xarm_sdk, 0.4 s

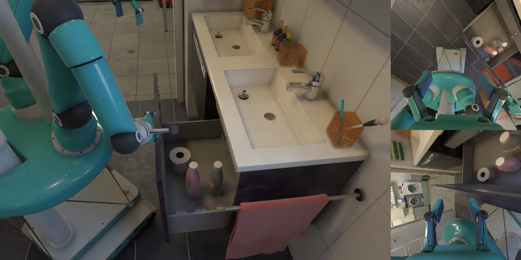R 214 -380 518, 72 38 -58, -40 -46 -79, 55. L 433 -69 708, 0 0 -100, 0 -100 0, 96. Camera -188 -846 1112, 56 42 -71, 61 -79 2
right.set_servo_cartesian([213.6, -379.6, 518.5, -126.1, -10.5, -54.7])
right.set_gripper_position(484)
left.set_servo_cartesian([433.4, -68.6, 707.7, 179.9, 0.0, -0.1])
left.set_gripper_position(850)

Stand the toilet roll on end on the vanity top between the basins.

right.set_servo_cartesian([267.3, -372.1, 504.5, -139.5, -10.8, -40.8])
left.set_servo_cartesian([433.2, -68.7, 707.8, 179.9, 0.0, -0.1])
